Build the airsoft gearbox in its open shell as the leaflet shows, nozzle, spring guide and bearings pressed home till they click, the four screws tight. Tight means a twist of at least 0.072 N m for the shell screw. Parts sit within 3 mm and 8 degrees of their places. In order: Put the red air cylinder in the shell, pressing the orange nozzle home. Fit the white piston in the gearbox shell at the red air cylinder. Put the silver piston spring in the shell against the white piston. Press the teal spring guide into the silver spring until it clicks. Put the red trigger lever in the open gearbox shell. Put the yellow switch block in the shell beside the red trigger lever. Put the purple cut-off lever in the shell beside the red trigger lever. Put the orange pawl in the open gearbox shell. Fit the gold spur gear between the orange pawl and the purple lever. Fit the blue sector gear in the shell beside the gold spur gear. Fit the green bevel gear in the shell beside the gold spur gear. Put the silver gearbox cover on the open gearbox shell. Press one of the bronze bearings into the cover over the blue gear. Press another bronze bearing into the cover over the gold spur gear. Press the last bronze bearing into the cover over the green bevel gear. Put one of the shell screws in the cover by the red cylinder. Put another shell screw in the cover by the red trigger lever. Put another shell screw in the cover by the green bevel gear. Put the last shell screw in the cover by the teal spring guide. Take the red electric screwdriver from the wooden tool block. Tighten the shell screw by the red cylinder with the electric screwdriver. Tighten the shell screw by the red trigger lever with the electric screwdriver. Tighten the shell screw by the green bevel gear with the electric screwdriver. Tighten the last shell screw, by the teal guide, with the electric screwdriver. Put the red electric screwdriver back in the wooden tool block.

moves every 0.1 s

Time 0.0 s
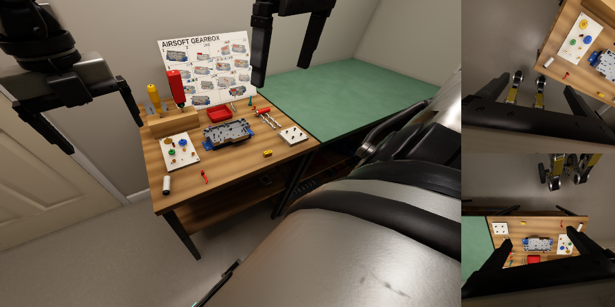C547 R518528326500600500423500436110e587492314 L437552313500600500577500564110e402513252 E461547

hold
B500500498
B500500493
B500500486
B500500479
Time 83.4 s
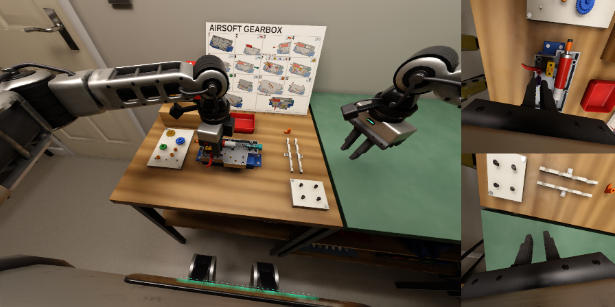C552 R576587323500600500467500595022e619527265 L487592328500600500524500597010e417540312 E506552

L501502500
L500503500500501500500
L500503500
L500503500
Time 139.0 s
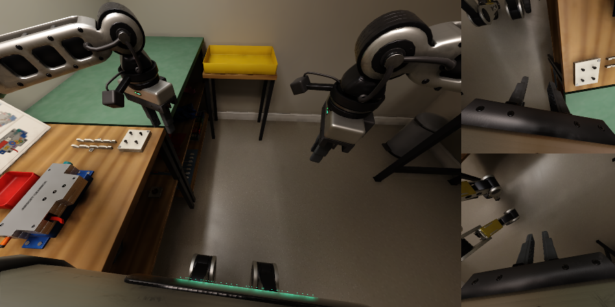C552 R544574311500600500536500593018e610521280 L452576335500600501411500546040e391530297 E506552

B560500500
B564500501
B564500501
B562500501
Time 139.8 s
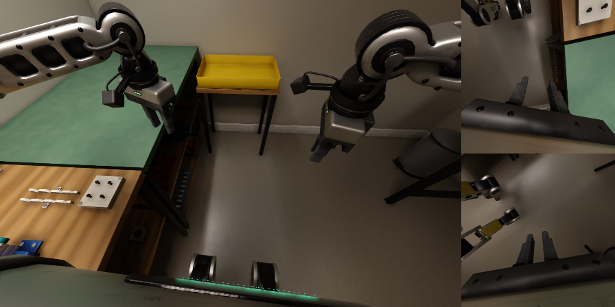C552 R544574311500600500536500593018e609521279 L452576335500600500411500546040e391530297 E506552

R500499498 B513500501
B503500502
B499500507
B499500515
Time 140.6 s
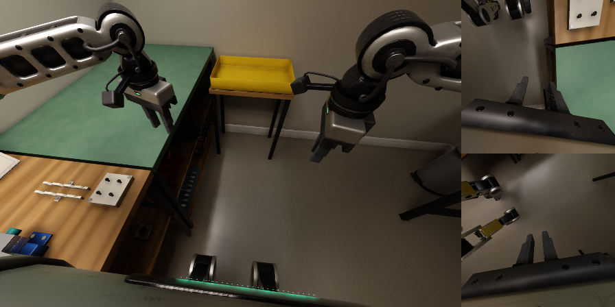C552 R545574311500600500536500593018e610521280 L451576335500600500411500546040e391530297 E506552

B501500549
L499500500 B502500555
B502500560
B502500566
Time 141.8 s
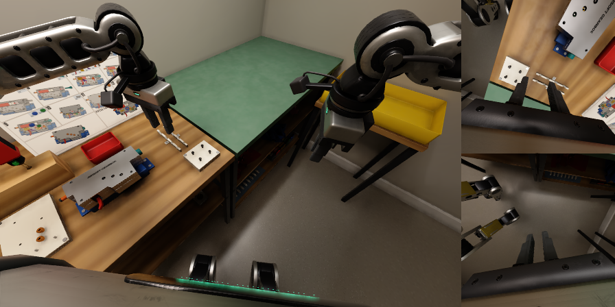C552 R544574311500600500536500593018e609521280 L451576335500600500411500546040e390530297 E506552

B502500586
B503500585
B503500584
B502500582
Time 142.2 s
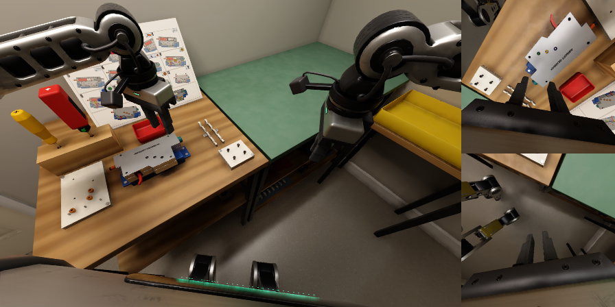C552 R544574311500600500536500593018e609521280 L451576335500600500411500546040e390530297 E506552

B502500579
L500499500 B502500575
B502500572
B502500568
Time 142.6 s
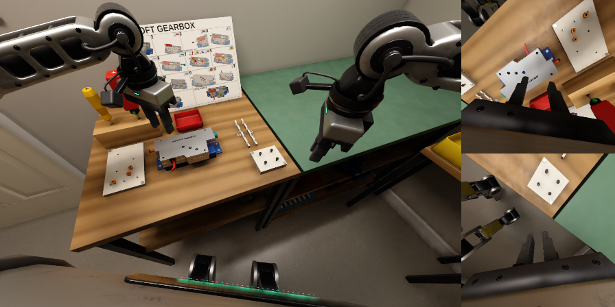C552 R544574311500600500536500593018e609521280 L451576335500600500411500546040e390530297 E506552

L500500500 B502500563
B502501557
R501500500 B502501552
B501500546
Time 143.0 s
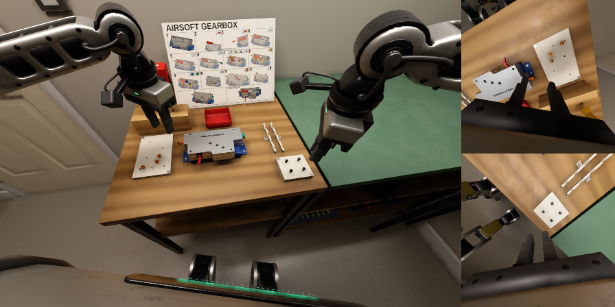C552 R544574311500600500536500593018e609521280 L451576335500600500411500546040e390530297 E506552

L501500500 B501500540
R501500499 B501500533
B501500525
B500500518
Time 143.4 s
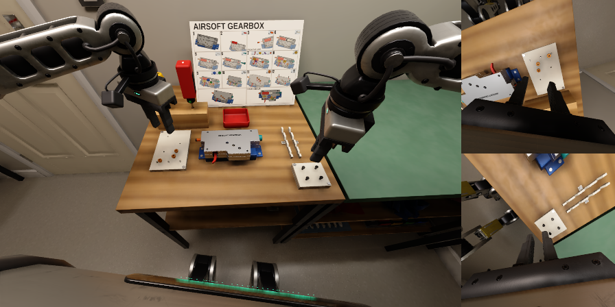C552 R545574311500600500536500593018e610521280 L451576335500600500411500546040e391530297 E506552

B500500511
L501500500
hold
R501500500
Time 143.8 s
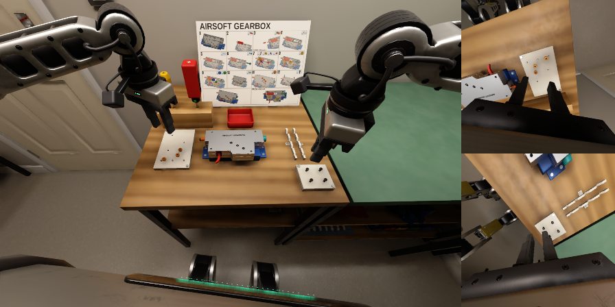C552 R544574311500600500536500593018e609521280 L452576335500600500411500546040e391530297 E506552

hold
hold
L500502500500500500493
L501511502
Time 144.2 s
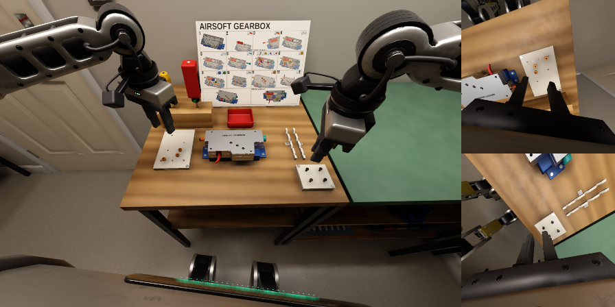C552 R545574311500600500536500593018e610521280 L452577335500600500411500546038e391530297 E506552

L503523504500500500486
L506540508500501500500
L507552510
L506547508500501500500
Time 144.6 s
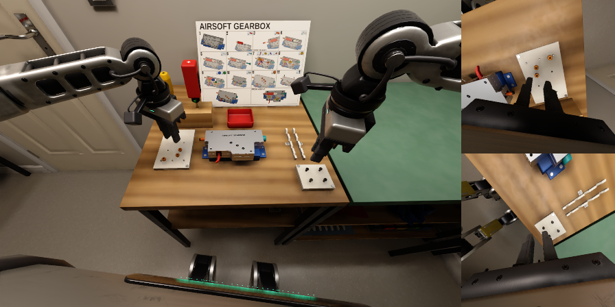C552 R545574311500600500536500593018e610521280 L454592338500600500412500547024e393537299 E506552

L504533505
L501516502
L500506501
hold
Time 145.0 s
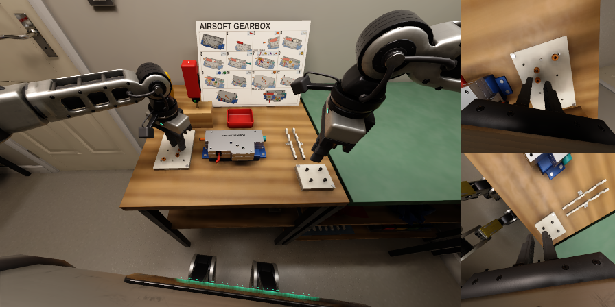C552 R545574311500600500536500593018e610521280 L454601339500600500412500547024e395540299 E506552

hold
hold
L500503500
L500506500
L501509500
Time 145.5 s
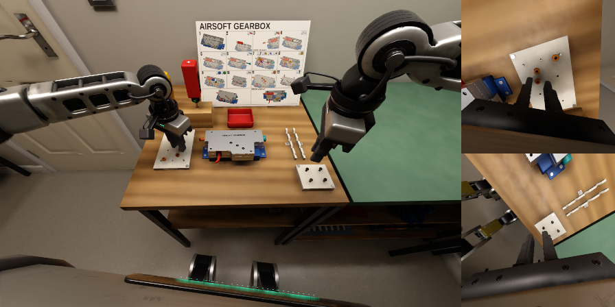C552 R545574311500600500536500593018e610521280 L454602339500600500412500547024e395541299 E506552

L501508500
L500505500
hold
hold
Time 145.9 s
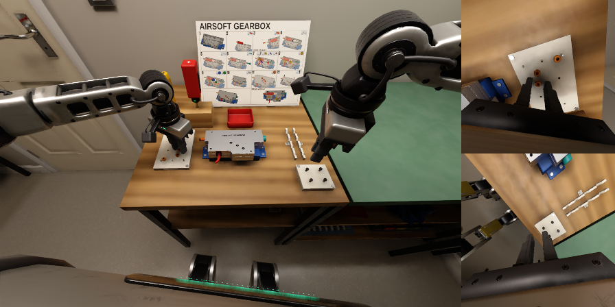C552 R545574311500600500536500593018e610521280 L455604339500600500412500548024e395542299 E506552

L500500500500500500476
hold
hold
hold
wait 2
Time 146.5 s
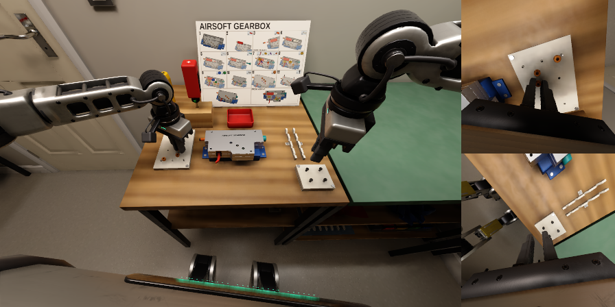C552 R545574311500600500536500593018e610521280 L455604339500600500412500548011e395542299 E506552

L500491500
L501480500
L508465500
L517457499
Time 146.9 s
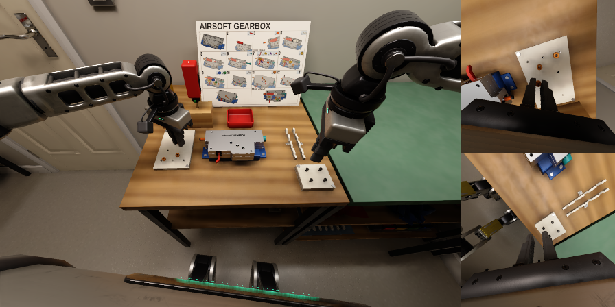C552 R545574311500600500536500593018e610521280 L457594339500600501412500547011e395539300 E506552

L534463498e523485519
L549476497e536489525
L558487497
L560494496
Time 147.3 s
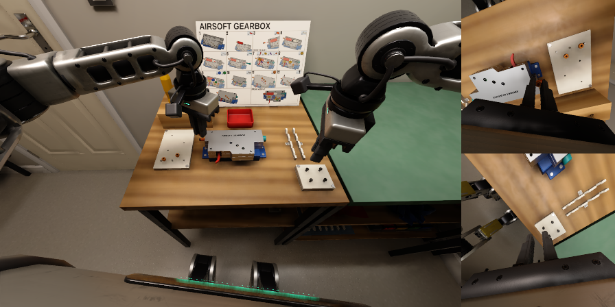C552 R545574311500600500536500593018e610521280 L478584338499600500412500548011e409534309 E506552

L559501496500500499500
L553506497
L535512498
L516516499
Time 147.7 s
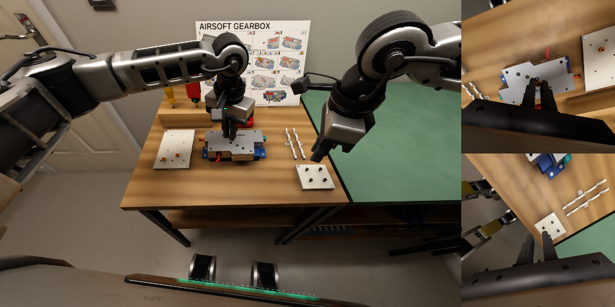C552 R545574311500600500536500593018e609521280 L496588337500600500412500548011e427536316 E506552

L503512500
hold
hold
L500500500
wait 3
L500502501
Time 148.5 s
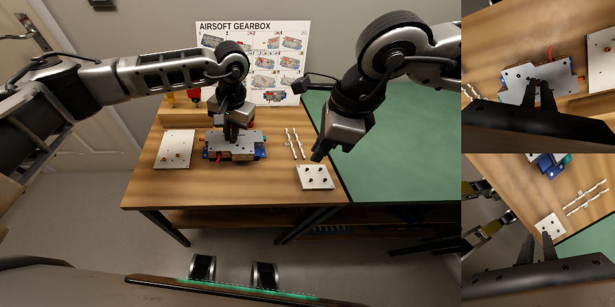C552 R545574311500600500536500593018e610521280 L497590337500600500412500548011e427537315 E506552

L500504501
L500505501
L500504500500496500500
L500503500500479500500
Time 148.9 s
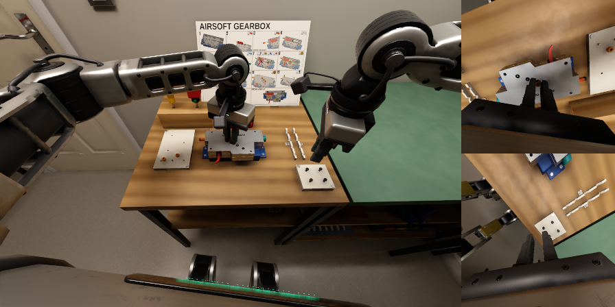C552 R545574311500600500536500593018e610521280 L497592338500600500411500546011e428538315 E506552

L500502500500460500500
L500502500500449500500
L499502501500454500500
L499502501500490500500
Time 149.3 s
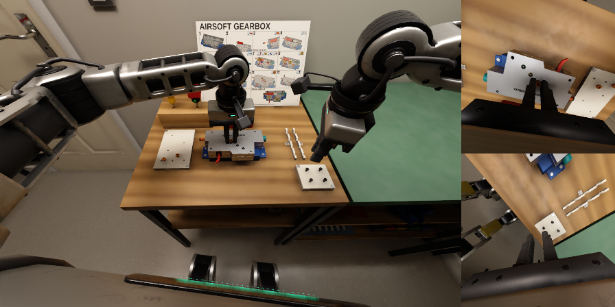C552 R545574311500600500536500593018e610521280 L497592338500600501401501485011e428540315 E506552

L499502500500529501500
L499502499500549501500
L500501499500546500500
L501500499500510500500
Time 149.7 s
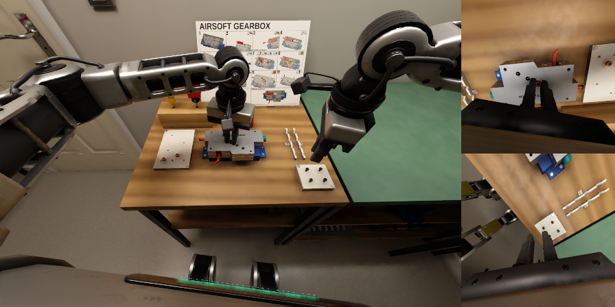C552 R545574311500600500536500593018e610521280 L496592337500600500407500537011e428539315 E506552

L502500500500471500500
L502500501500451500500
L501500502500455499500
L500501501500490499500
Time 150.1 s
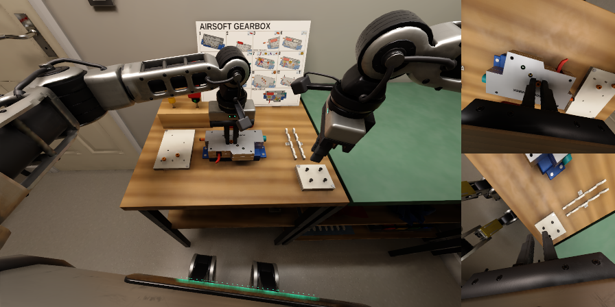C552 R545574311500600500536500593018e610521280 L497592338500600500401500485011e428540315 E506552

L500501500500525500500
L500501500500527500500
L500501500500512500500
hold
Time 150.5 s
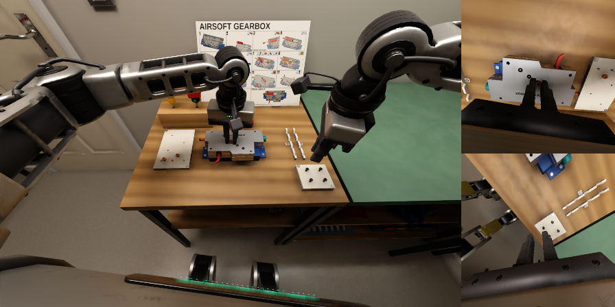C552 R545574311500600500536500593018e610521280 L497592338500600500401500511011e428540315 E506552

hold
L500503500
L500506500
L500508500
L500510500
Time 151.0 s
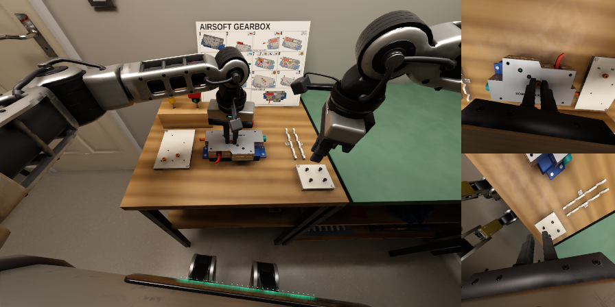C552 R545574311500600500536500593018e610521280 L497592338500600501401500511011e428540316 E506552

L500512500
hold
L500510500
L500508500
L500505500
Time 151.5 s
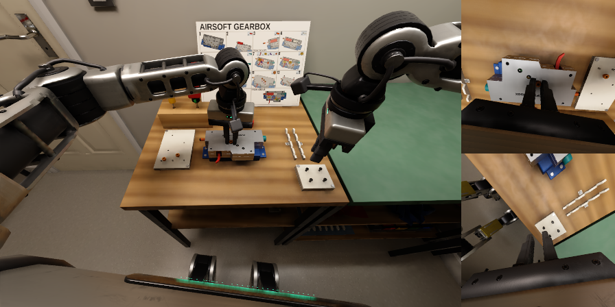C552 R545574311500600500536500593018e610521280 L497593338500600501401500511011e428540316 E506552

L500501500
L500499500
L500496500
hold
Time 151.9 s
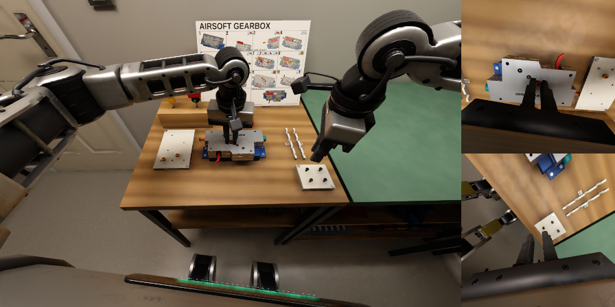C552 R545574311500600500536500593018e610521280 L496592337500600500401500511011e428540315 E506552

hold
hold
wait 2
L501500500
L501501500500500500510
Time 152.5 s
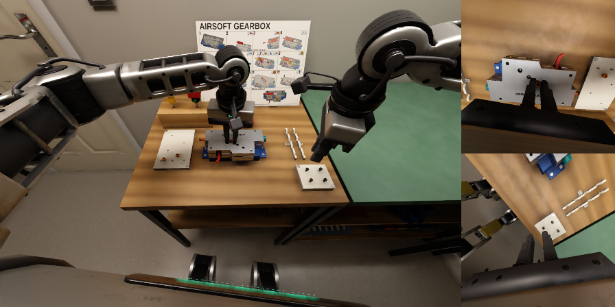C552 R545574311500600500536500593018e610521280 L497592337500600500401500511011e428539315 E506552

L500501500500500500508
L500501500
hold
hold
hold
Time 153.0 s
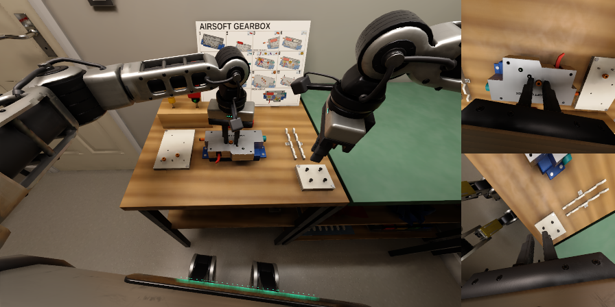C552 R545574311500600500536500593018e610521280 L497592338500600500401500511019e428540315 E506552

R507506499 L499489500500501500500
R515512498 L494479499500504500505
R525521497 L474480496500517500500
R531527496 L451489493500530500500
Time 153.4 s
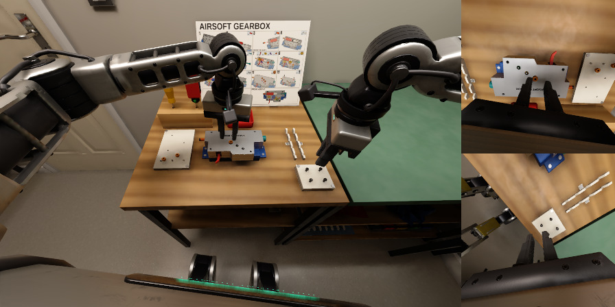C552 R550579310500600500536500593018e613523275 L492586337500600500402500521024e423537315 E506552

R528524496 L438496492500538500500
R520516498 L436502491500541500500
R510508499 L436508491499541500500
L436512491499540500500
